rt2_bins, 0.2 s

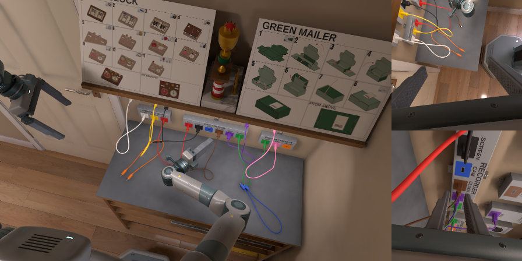R 736 -226 124, 84 -54 -8, 7 -3 100, 30. L 504 272 489, 13 -41 -90, -96 -29 0, 128. Base. Camera 81 -250 1285, 52 8 -85, 21 -98 4

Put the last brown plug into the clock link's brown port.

0 115 133 126 138 147 148 196 128 128 128 128 128 128 0 128 128 128
